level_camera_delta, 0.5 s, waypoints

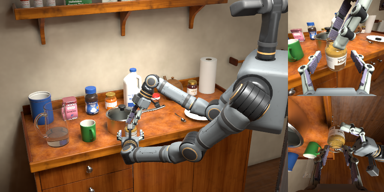R -72 779 1451, -47 87 -18, 36 0 -93, 44. L -75 833 1448, -2 9 100, 100 0 2, 88. Camera 925, 0 40 92, 100 1 0

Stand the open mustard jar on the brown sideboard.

R498487511501507501490 L502487442499496500500
